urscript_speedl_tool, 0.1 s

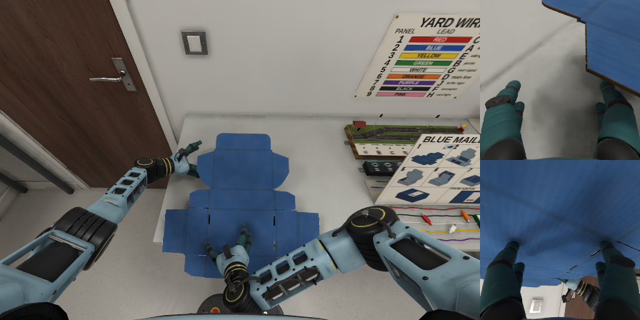R -37 677 193, -20 63 75, -90 19 -39, 112, tips 19 -67 131, 19 66 131, -19 66 131, -19 -66 131. L -141 658 495, 75 40 52, 46 24 -85, 112, tips 18 66 131, 19 -66 131, -19 -66 131, -19 66 131. Base. Head 1 53. Camera 1505, 0 80 60, 100 0 0

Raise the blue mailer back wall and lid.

speedl(in_tool([0.000, -0.007, 0.003, -0.24, 0.02, 0.14]), a=5) # right
rq_move(22) # right
set_thumb([0.000, 0.000, 0.000]) # right
set_index([0.000, 0.000, 0.000]) # right
set_middle([0.000, 0.000, 0.000]) # right
set_ring([0.000, 0.000, 0.000]) # right
speedl(in_tool([0.006, -0.001, 0.019, 0.00, 0.00, 0.00]), a=5) # left
rq_move(0) # left
set_thumb([0.000, 0.000, 0.000]) # left
set_index([0.000, 0.000, 0.000]) # left
set_middle([0.000, 0.000, 0.000]) # left
set_ring([0.000, 0.000, 0.000]) # left
set_base([0.000, 0.000, 0.00])
set_head([0.00, 0.00])
